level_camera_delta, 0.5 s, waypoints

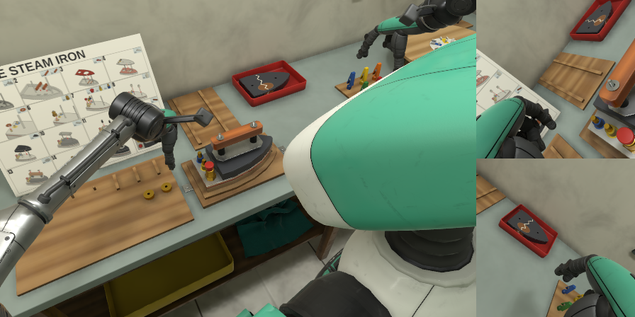R 322 413 652, 0 100 1, -45 -1 89, 96, tips 15 -12 123, 24 106 124, 6 106 125, -10 40 66, -21 40 59. L -156 513 487, -1 100 3, 6 3 -100, 47, tips 16 -4 124, 15 -89 125, 6 -44 75, -10 -40 66, -21 -39 60. Base. Camera 655, -1 75 67, 100 2 0

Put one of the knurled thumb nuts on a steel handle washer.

R500500500t501499500m500500500r500500500l500500500 L465532483501477500488t499492500i500509500m500500499r499500500l500499500 B500500500
